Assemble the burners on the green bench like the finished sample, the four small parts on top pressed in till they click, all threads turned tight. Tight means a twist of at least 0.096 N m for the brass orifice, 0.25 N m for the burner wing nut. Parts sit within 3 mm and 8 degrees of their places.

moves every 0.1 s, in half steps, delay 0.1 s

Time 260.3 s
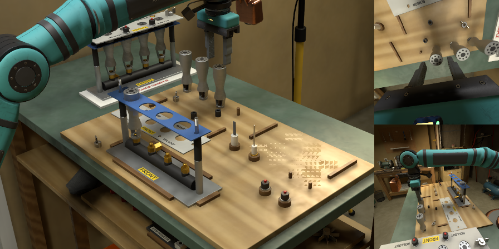C529 R515651609500600499436501577052

R500516496
R501532494
R500540496
R501532497
R499518498
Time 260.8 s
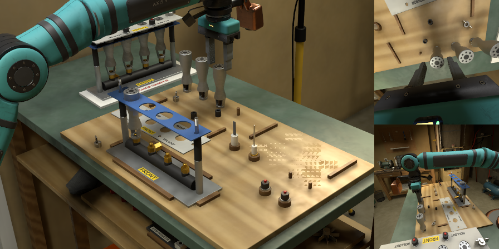C529 R516655609500600500436500577052

R499506498
hold
R498498497500500500460
R499498498500500500460
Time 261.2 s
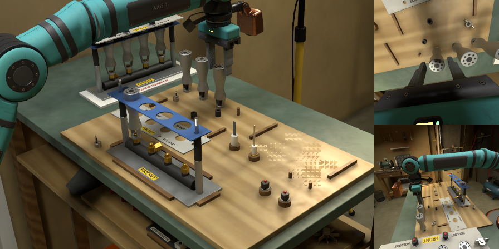C529 R516658609500600500436500577052

R499498498500500500460
R499498498500500500490
R499498498500500500490
R499498498503500501490
hold
